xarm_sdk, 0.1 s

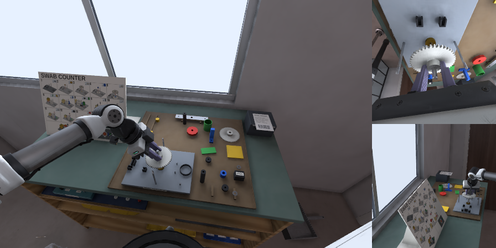R 614 -51 112, -11 -49 -86, 98 -22 0, 28. Base. Head -20 43. Camera 248 -28 595, 68 -25 -69, -34 -94 0
arm.set_servo_cartesian([614.0, -51.2, 112.0, 179.7, 30.1, 77.1])
arm.set_gripper_position(214)
base.move(0.0, 0.0, 0.0)
head.move(-20.0, 43.4)

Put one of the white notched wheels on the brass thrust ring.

arm.set_servo_cartesian([614.0, -51.3, 74.1, 179.7, 29.6, 77.0])
arm.set_gripper_position(0)
base.move(-0.1, 0.0, 0.0)
head.move(-20.2, 43.4)
